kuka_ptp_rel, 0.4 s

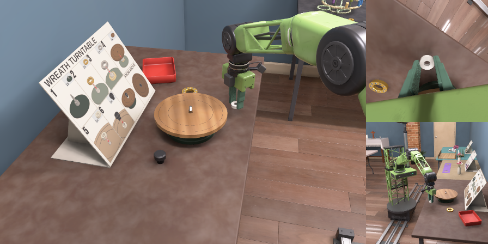R joints 8 64 49 0 67 -100, 1132 -142 29, 0 0 -100, -100 -4 0, 31. Torso joints 568. Base. Camera 337 467 702, 71 -36 -60, -47 -88 -3

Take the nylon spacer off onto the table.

PTP_REL {A1 0.11, A2 0.81, A3 0.66, A4 0.33, A5 -1.42, A6 -0.38}
GRIP(0.4)
